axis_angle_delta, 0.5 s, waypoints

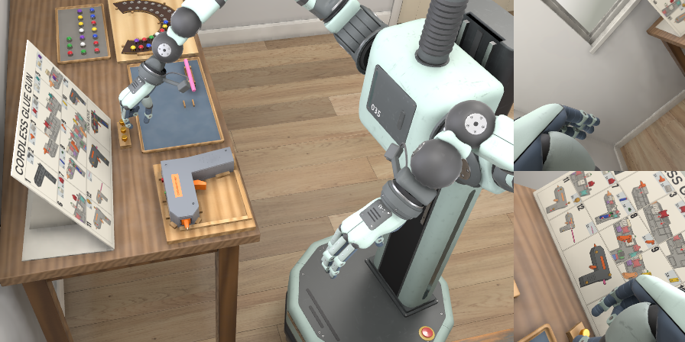R 582 -344 93, 0 0 -100, 100 10 0, 16, tips 13 19 105, 13 59 105, 6 36 62, -8 34 55. L 419 309 306, 0 0 -100, -100 0 0, 81, tips 13 10 103, 18 -89 104, 3 -90 105, -11 -90 102. Base. Camera 834 740 1096, -32 -60 -73, -90 43 4

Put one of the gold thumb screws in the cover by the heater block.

right position: 2.5 -4.2 -1.6; rotation: 0.02 0.03 1.00 9.8; gripper: 1.3; thumb: 0.0 0.2 0.0; index: 0.0 -0.2 0.0; middle: 0.0 0.0 0.1; ring: 0.0 0.1 0.0
left position: 0.0 0.0 0.0; rotation: -0.91 0.40 0.12 0.1; thumb: 0.0 0.0 0.0
base: 0.0 0.0 0.0
